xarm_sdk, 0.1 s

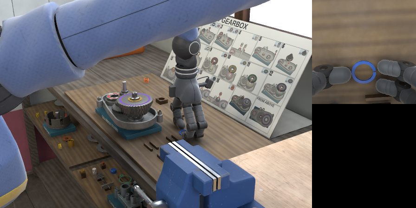R 623 -281 14, 0 0 -100, -50 -86 0, 36, tips 0 -30 158, 15 28 159, -15 29 159. Base. Camera -299 -922 597, 71 58 -40, 62 -78 -2
arm.set_servo_cartesian([623.3, -281.2, 13.8, 180.0, 0.2, -30.3])
arm.set_gripper_position(203)
arm.move_thumb(0.0, -30.1, 158.4)
arm.move_index(15.2, 28.4, 159.4)
arm.move_middle(-15.2, 28.9, 159.5)
base.move(0.0, 0.0, 0.0)

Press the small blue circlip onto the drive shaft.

arm.set_servo_cartesian([622.8, -281.4, 11.7, 180.0, 0.2, -30.3])
arm.set_gripper_position(162)
arm.move_thumb(0.0, -25.2, 158.4)
arm.move_index(15.2, 24.9, 160.4)
arm.move_middle(-15.2, 24.9, 160.5)
